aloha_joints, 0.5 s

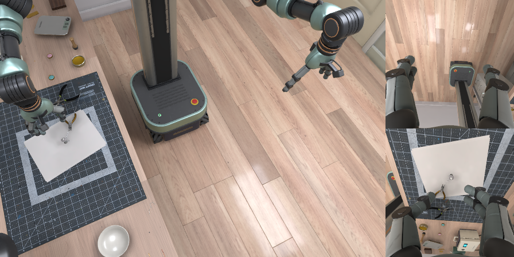R joints 0 62 86 62 -93 78, 398 -565 154, -8 1 -100, 14 -99 -2, 55, tips 0 -37 146, 12 36 146, -12 36 146. L joints 57 0 58 0 -116 90, 656 236 286, 0 0 -100, 0 -100 0, 126, tips 0 75 145, 12 -74 147, -12 -74 147. Torso joints 772. Camera 995 -356 1027, -40 22 -89, 42 91 4
[0.999, -0.001, 1.018, -0.002, -2.016, 1.570, 1.00, 0.000, 0.075, 0.145, 0.012, -0.074, 0.147, -0.012, -0.074, 0.147, 0.003, 1.085, 1.507, 1.088, -1.619, 1.369, 0.44, 0.000, -0.037, 0.146, 0.012, 0.036, 0.146, -0.012, 0.036, 0.146, 0.772]

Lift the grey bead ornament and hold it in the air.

[0.998, -0.001, 1.015, -0.002, -2.012, 1.570, 1.00, 0.000, 0.075, 0.145, 0.012, -0.074, 0.147, -0.012, -0.074, 0.147, 0.006, 1.081, 1.504, 1.082, -1.621, 1.365, 0.44, 0.000, -0.038, 0.146, 0.012, 0.035, 0.147, -0.012, 0.035, 0.147, 0.739]
